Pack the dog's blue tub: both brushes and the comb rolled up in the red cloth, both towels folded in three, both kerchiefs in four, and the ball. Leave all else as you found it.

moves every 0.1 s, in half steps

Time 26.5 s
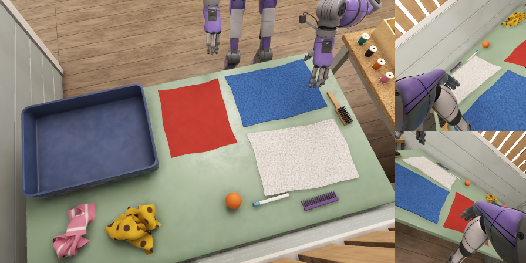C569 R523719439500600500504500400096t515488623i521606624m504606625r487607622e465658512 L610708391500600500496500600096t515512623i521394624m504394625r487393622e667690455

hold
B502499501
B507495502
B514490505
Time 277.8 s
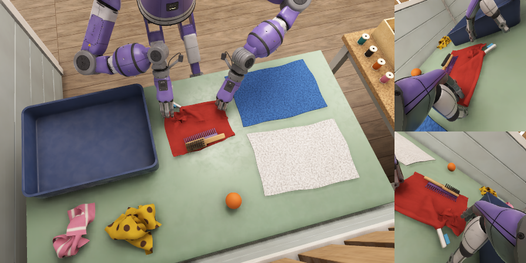C569 R476747380500600500509500400096t515488623i521605624m504606626r487606622e400717410 L532756386500600500553500585021t515471625i521435625m504435625r487435622e599685454

R502500499500504500500t500504501i500491501m500495499r500494500
R503500501500512500500t500510501i500485501m500490499r500488500
R504502502500516500500t500514501i500486501m500489500r500488500
R505502504500518500500t500513500i500488500m500487500r500488500
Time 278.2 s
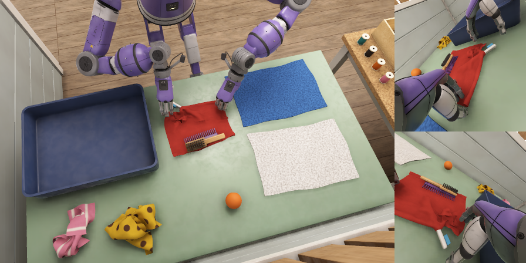C569 R476747381500600500502500400081t515498624i521591625m504597625r488595622e402718410 L532756386500600500553500585021t515471625i521435625m504435626r487435622e599685454

R505502504500518500500t500512500i500488500m500488500r500488500 Li499500500m499500500
R507502503500518500500t500512500i500489500m500488500r500488500 Lm500500499
R505504504500518500500t500512500i500488500m500488500r500488500e523504492
R504502502500518500500t500511500i500495500m500488500r500488500e518488480
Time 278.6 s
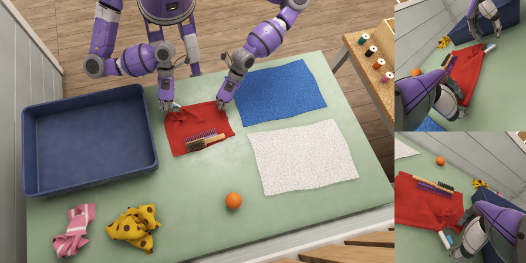C569 R477747381501600500488500401050t515513624i521577625m504581625r488580622e407721409 L532756386500600500553500585021t515471625i520435625m504435625r487435622e599686454

R508502502500518500500t500509500i500495500m500493500r500495500e516466463 Li501500500m500500501
R509500503500518500500t500502500i500497500m500495500r500495500e515434439
R504502502501518502500t500503500m500497500e514420435
R500502500501520502500i500498500m500499500e517432450
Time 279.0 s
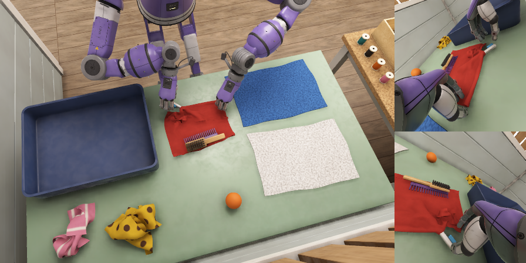C569 R479748382500600499475499403036t515520624i521572625m504572625r488572622e410709398 L532756386500600500553500585021t515471625i521436625m504436625r487435622e599685454

R501502502502518499500t500501500m500499500e520448465
R505502504502518499500t500503500i500498500m500499500e525454469
R505502504501518502500t500501500i501500500e527460472 Lm500499500
R504500502501518502500e528464477
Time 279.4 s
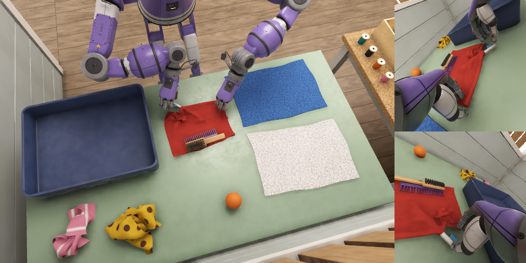C569 R479748383500600499461500408032t515523625i521570625m504571625r488571622e415699391 L532756386500600500553500585021t515471625i521436625m504436625r487435622e599685454

R504500502502518499500i500501500e524470482
R504502502502518499500e526474485
R505502504500518500500e527476487
R504502502501518502500e527478489
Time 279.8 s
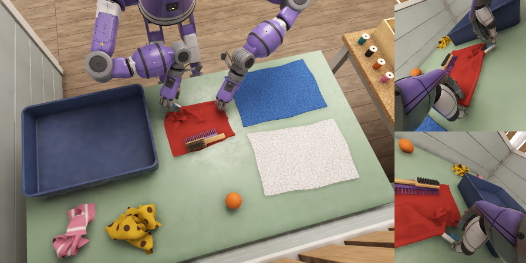C569 R480749383501600500449500414033t515523625i521571625m504571625r488571622e421693388 L532756386500600500553500585021t515471625i521436625m504435625r487435622e599686454

R504500502501514502500e522484493 Li499499501
R503500501500508500500
hold
hold
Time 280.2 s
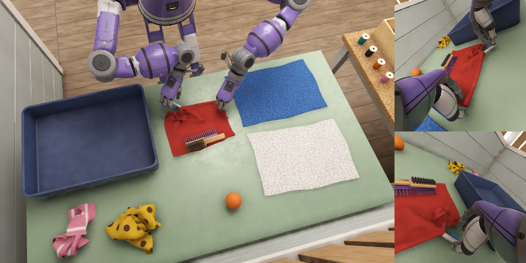C569 R480749383500600500443500418033t515523625i521571625m504571625r488571622e423691387 L532756386500600500553500585021t515471625i520436626m504435625r487435622e599685454

hold
R500510500e502496499
R500518500e505494497 Li501499500
R501522497e508494497
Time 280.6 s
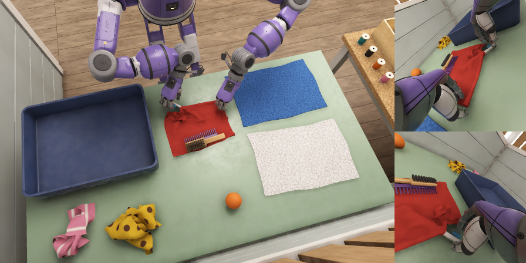C569 R481752384500600500443500418033t515523625i521571625m504571625r488571622e424690386 L532756386500600500553500585021t515471625i521436626m504435625r487435622e599685454

R501522497e506496498
R500520500e503502501
R500520500 Li500499500
R500512500
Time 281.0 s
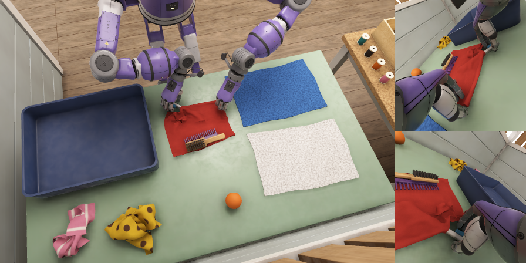C569 R480756383500600500443500418033t515523625i521571625m504571625r488571622e425691386 L532756386500600500553500585021t515471625i521435625m504435625r487435622e599685454

hold
hold
Rt500503500i500497500m500497500r500497500
Rt500505500i500495500m500495500r500495500 Li500499500m500500501
Rt500505500i500495500m500495500r500495500
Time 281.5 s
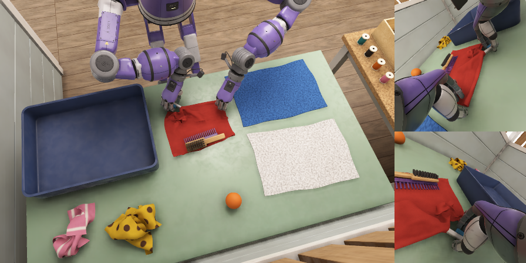C569 R480756383500600500443500418026t515526625i521567625m504567625r488568622e425691386 L532756386500600500553500585021t515471625i521435625m504435625r487435622e599685454

Rt500505500i500495500m500495500r500495500
Rt500505500i500495500m500495500r500495500
Rt500504500i500494500m500495500r500495500
Rt500501500i500498500m500499500r500494500
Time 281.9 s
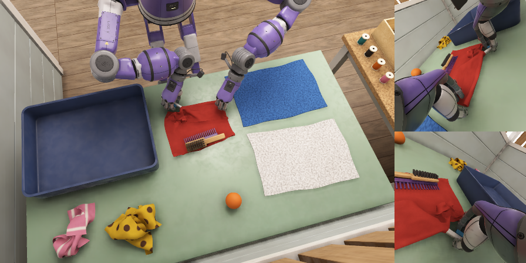C569 R480756383500600500443500418019t515529625i521563626m504563626r488561622e425691386 L532756386500600500553500585021t515471625i521435625m504435625r487435622e599685454

Rt501512496i500494497m500498498
R500502500t502523491i500489495m500495497
Rt503528488i499484494m501492496
Rt502525490
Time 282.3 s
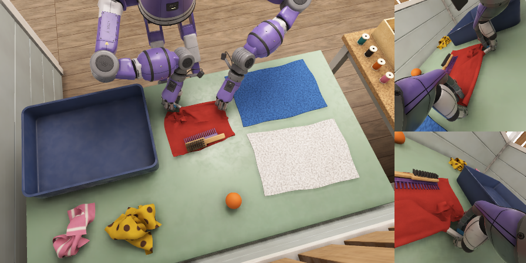C569 R480756383500600500443500418016t516533623i521564625m504564625r488558622e425691386 L532756386500600500553500585021t515471625i521435625m504435625r487435622e599685454

Ri499482494m501490496 Lm501500500
Rt502522491m500490496 Li499499501
Rt502523491
Lm500499500
hold
Li500499500m499499500
Li501499500
